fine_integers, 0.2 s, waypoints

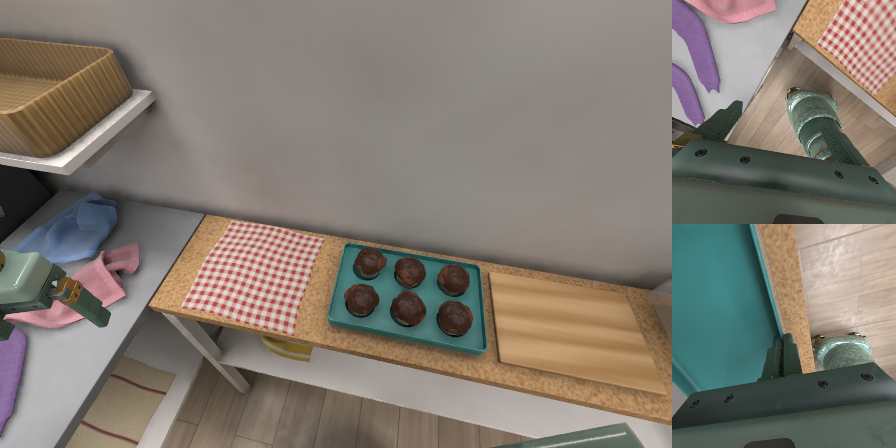R 120 -758 117, 0 0 -100, -93 36 0, 2. L 342 330 225, 0 0 -100, 0 -100 0, 110. Base. Head -8 50. Camera 125 -12 622, 64 -9 -77, -15 -99 0
11952,-75802,11749,17788,-25868,-13,245,34189,32953,22540,-31399,-18,-2,11000,0,0,0,-1459,8721

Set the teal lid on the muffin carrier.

12994,-72933,15411,17815,-25910,55,48,34180,33005,22528,-31411,-16,-8,11000,14,14,-2,-1458,8718
